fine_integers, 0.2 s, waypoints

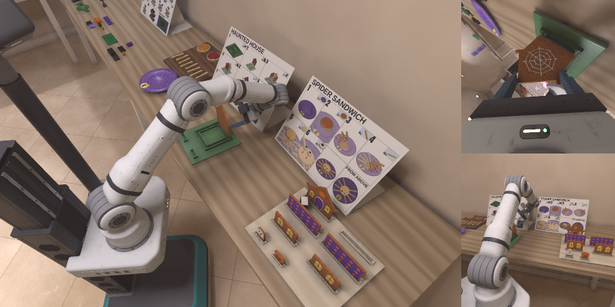R 426 402 123, -81 22 -54, 30 -65 -70, 88. Base. Camera 433 -427 912, -1 62 -78, 100 -5 -5
42590,40187,12294,-21994,-8392,10347,8839,0,0,0

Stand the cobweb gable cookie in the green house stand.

42790,40176,10894,-22075,-8357,10386,7969,-97,1,0
